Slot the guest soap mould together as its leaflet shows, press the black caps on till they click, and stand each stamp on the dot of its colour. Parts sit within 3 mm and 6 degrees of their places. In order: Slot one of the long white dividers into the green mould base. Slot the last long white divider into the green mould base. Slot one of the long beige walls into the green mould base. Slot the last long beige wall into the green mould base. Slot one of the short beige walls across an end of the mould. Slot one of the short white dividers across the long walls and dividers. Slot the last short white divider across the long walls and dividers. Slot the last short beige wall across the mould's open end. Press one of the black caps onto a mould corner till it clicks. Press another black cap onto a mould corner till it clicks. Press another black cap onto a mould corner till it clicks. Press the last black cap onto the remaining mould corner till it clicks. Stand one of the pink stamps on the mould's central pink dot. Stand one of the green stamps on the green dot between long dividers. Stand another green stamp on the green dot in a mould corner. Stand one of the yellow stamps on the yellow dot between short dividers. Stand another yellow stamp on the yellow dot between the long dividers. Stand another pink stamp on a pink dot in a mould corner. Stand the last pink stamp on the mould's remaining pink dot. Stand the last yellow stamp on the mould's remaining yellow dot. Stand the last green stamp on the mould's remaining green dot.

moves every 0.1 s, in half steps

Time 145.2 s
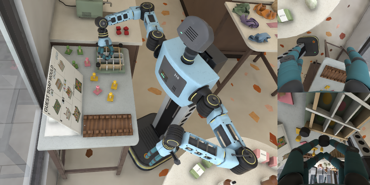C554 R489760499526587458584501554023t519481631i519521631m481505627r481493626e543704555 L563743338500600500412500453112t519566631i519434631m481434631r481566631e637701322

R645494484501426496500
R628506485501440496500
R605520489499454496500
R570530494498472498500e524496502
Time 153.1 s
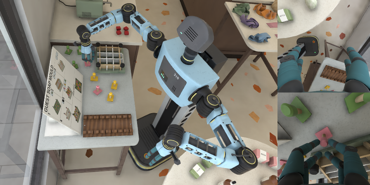C554 R456776506514599497526500596019t518483631i519519631m481509631r481489631e514704544 L563743338500600500412500453112t519566631i519434631m481434631r481566631e637701322

Rm500495500r500504500
Rr500504500
R502486500r500504500
R504466501r500505500
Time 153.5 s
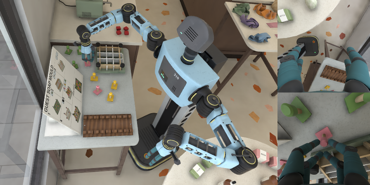C554 R456776506514599497526500597019t518483631i519519631m481506631r481492631e514704544 L563743338500600500412500453112t519566631i519434631m481434631r481566631e637701322

R513436504t500505498i500491497m500492496r500507497
R531410509500504500500t500510497i500484494m500485492r500513493
R561404520500508500500t500513495i500479491m500479488r500518489e561500537 Le498498500
R598418533500512500500t500501502i500500502m500499500r500502500e594506546
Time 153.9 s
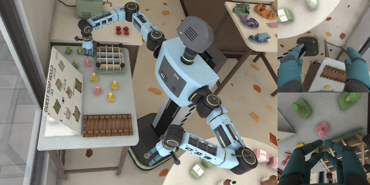C554 R460764507513599496528500596000t518492628i519506627m481505631r481494630e519702547 L563743338500600500412500453112t519566631i519434631m481434631r481566631e637701322

R629440542500514498500t500499503i500503504
R648460547500516498500
R644480547501514496500t500503501i500499502
R629500540501512496500t500505500i500496500e630512520
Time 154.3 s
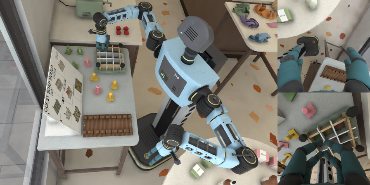C554 R481756514511599495536500593001t518491631i519509631m481506632r481493632e541704555 L564743338500600500412500453112t519566631i519434631m481434631r481566631e637700322

R594518530t500505500i500496500r500503499e602510511
R556532518t500503498i500495498m500493497r500508497
R527534509498502498500t500503498i500494498m500492497r500509497
Rt500503498r500508497
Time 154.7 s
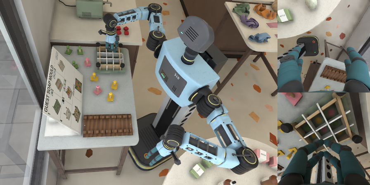C554 R493760518512599495539500592000t518494631i519507631m481506632r481494632e554705556 L564743338500600500412500453112t519566631i519434631m481434631r481566631e637700322

R504510501m500493497
hold
Rr500507497
Ri500496498r500506497
Rt500503499m500494497
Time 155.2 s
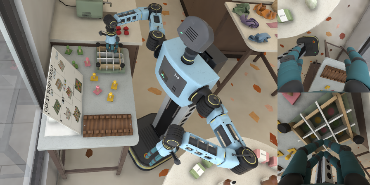C554 R493761518513599494539500592000t518494631i519507631m481506632r481494632e554705556 L563743338500600500412500453112t519566631i519434631m481434631r481566631e637700322

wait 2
R488486496t500501499i500498498m500497497r500504497
R471474491t500493500i500505500m500505499r500495499
R440474482500496500500t500486501i500514501m500515500r500485500
R413486475500492500500t500484500i500516500m500517500r500482500
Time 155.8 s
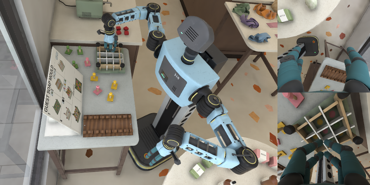C554 R489758517513599494538500592006t518488631i519511631m481510631r481490631e549704556 L564743338500600500412500453112t519566631i519434631m481434631r481566631e637700322

R390500469500490500500t500489500r500486500
R376510465500486500500m500507500
R372516462502486502500i500502500r500498500
R376518463502486502500
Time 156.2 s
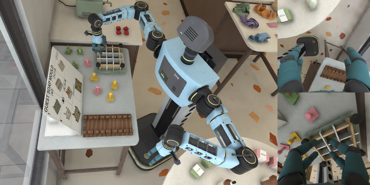C554 R470759512515599495532500595029t518477631i519523631m481523631r481477631e529703552 L563743338500600500412500453112t519566631i519434631m481434631r481566631e637700322

R392526468502488502500
R413534473499490504500m500499500r500501500
R446540485
R473538493
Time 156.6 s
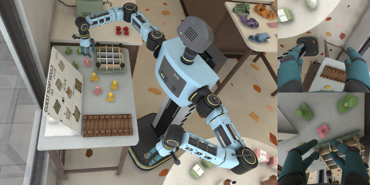C554 R454764507515599496526500596029t518477631i519523631m481523631r481477631e514703544 L563743338500600500412500453112t519566631i519434631m481434631r481566631e637700322

R492526499
R498512500502500502500
R500504500
hold
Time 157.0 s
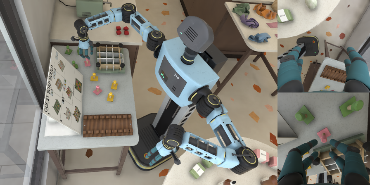C554 R453767507514599497526500597029t518477631i519523631m481522631r481477631e513703543 L564743338500600500412500453112t519566631i519434631m481434631r481566631e637700322

hold
hold
R510512500
R514524498
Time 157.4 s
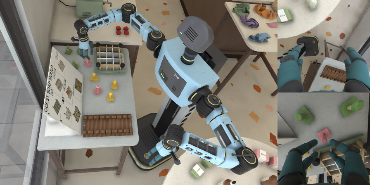C554 R453768507513599497526500597029t518477631i519523631m481522631r481477631e513703543 L563743338500600500412500453112t519566631i519434631m481434631r481566631e637700322

R518536499500498500500
R516538499
R514534498
R511526498t500505500i500495500m500495500r500505500
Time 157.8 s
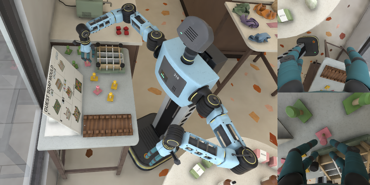C554 R455774506514599497525500597029t518477631i519522631m481522631r481477631e514704544 L563743338500600500412500453112t519566631i519434631m481434631r481566631e637700322

R506516499
R504510501m500495500
R504504501t500505500i500495500m500495500r500505500
Rt500505500i500495500m500495500r500505500
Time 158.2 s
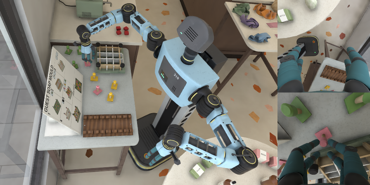C554 R456776506514599497525500597018t518483631i519517631m481516631r481483631e514704544 L563743338500600500412500453112t519566631i519434631m481434631r481566631e637700322

Rm500495500
Rt500499500i500501500m500495500r500505500
Rm500495500r500505500
Rm500495500
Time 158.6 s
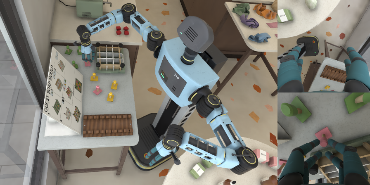C554 R456776506514599497525500597019t518483631i519518631m481511631r481489631e514704544 L563743338500600500412500453112t519566631i519434631m481434631r481566631e637700322

Rm500495500r500505500
Rm500495500r500505500
Rm500495500r500505500
Rt500502499i500498499m500499499r500501499
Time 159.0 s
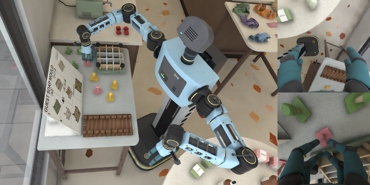C554 R456776506514599497525500597019t518483631i519518631m481507632r481493631e514704544 L563743338500600500412500453112t519566631i519434631m481434631r481566631e637700322

Rt500507498i500490497m500491496r500508496
Rt500512496i500483494m500485492r500515492
Rt500513495i500480492m500481490r500518490
hold
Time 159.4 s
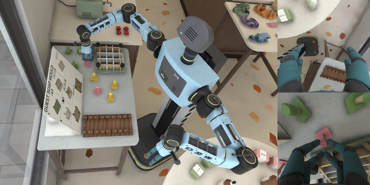C554 R456776506514599497525500597014t518485630i519516631m481505630r481494630e514704544 L563743338500600500412500453112t519566631i519434631m481434631r481566631e637700322

Ri500481492
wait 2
R502476500
R506452501
R521420506500504500500
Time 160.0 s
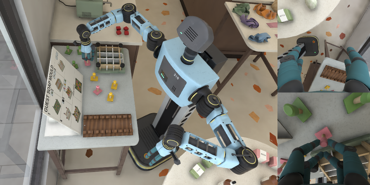C554 R456773506513599497525500597014t518485630i519516631m481505630r481494630e514703544 L563743338500600500412500453112t519566631i519434631m481434631r481566631e637700322

R544402514500508500500
R581408526500512500500e578502544 Le498500498
R615428538500514500500e609506551
R641452544500514498500e631512551
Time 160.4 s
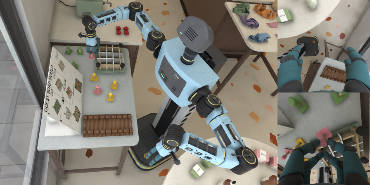C554 R466759510512599496531500595014t518485630i519516631m481505630r481494630e526703551 L563743338500600500412500453112t519566631i519434631m481434631r481566631e637700322

R648470547498514498500e645514541
R637490541499514496500e637514527
R614510533
R576526521501506496500
